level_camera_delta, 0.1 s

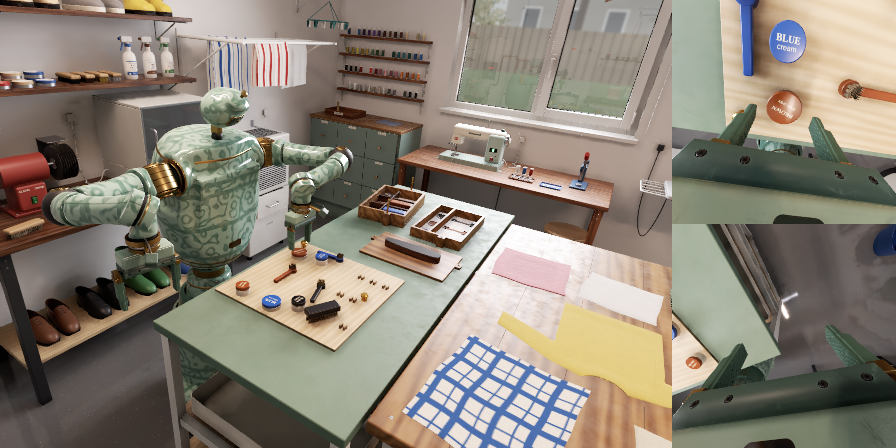R -383 582 814, 1 100 0, -71 0 -70, 110. L -80 691 1319, 0 100 0, -59 0 -81, 74. Base. Camera 757, 3 42 91, 100 -7 0

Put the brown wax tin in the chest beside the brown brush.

R500500500 L500502500500500500500 B500500500
